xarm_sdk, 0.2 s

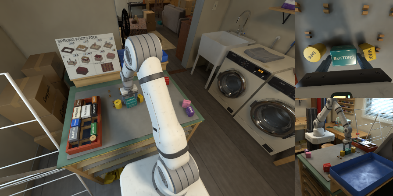R 595 73 68, 1 0 -100, 14 -99 0, 81. Base. Camera 0 126 715, 65 -20 -73, -30 -95 0
arm.set_servo_cartesian([594.6, 72.9, 67.8, 179.9, -0.3, 8.0])
arm.set_gripper_position(624)
base.move(0.0, 0.0, 0.0)

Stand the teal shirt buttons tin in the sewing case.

arm.set_servo_cartesian([594.7, 73.6, 95.6, 179.9, -0.4, 8.3])
arm.set_gripper_position(595)
base.move(0.2, 0.0, 0.0)
